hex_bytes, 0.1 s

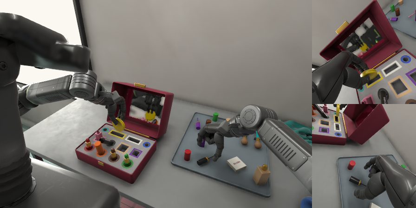R 180 494 483, -19 98 -10, -46 0 89, 45, tips 15 5 124, 15 88 125, 7 44 74, -10 40 66, -22 39 59. L -147 441 588, 1 100 -1, -48 0 -87, 8, tips 15 -34 124, 24 -57 126, 6 -57 126, -10 -42 56, -22 -41 51. Base. Camera 559, 0 53 85, 100 0 0

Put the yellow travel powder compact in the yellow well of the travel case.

8008008008008008008648008008008008008008008008008008008008008008007E480582E7F57F37EFFFF800800800800800800800800800800800800800800800800800800
